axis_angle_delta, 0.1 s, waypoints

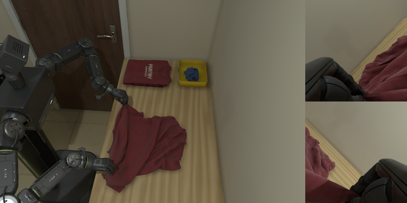R 495 -231 155, 40 5 -91, 91 12 40, 0, tips 12 31 105, 18 41 105, 3 41 106, -11 39 103, -23 40 92. L 498 187 155, 40 -9 -91, -89 20 -41, 0, tips 12 -29 106, 18 -40 105, 3 -39 106, -10 -38 103, -23 -40 92. Base. Camera 732 -730 1265, -5 65 -76, 100 8 1

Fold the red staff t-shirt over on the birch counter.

right position: 0.3 -0.1 0.5; rotation: 0.07 -0.96 0.27 0.9; thumb: 0.7 4.3 -2.9; index: -0.5 -2.5 -1.5; middle: 0.2 -1.4 -0.8; ring: 0.0 0.1 0.0; little: 0.0 0.0 0.0
left position: 0.2 0.2 0.6; rotation: -0.45 -0.71 0.55 1.1; thumb: 0.8 -4.8 -3.1; index: -0.3 2.4 -1.4; middle: 0.2 1.3 -0.8; ring: 0.0 -0.1 0.0; little: 0.0 -0.1 0.0
base: 0.0 0.0 0.0
